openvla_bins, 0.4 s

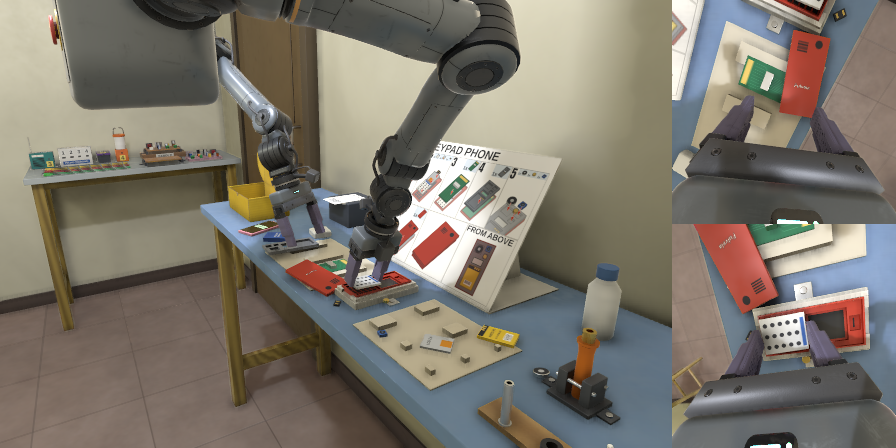R 61 114 982, -21 82 53, 87 -9 48, 62. L -74 27 1101, 33 93 14, -72 34 -61, 80. Base. Camera 1382, -2 -95 -30

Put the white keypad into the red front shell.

128 133 129 125 129 126 152 128 128 128 128 128 128 217 128 128 128
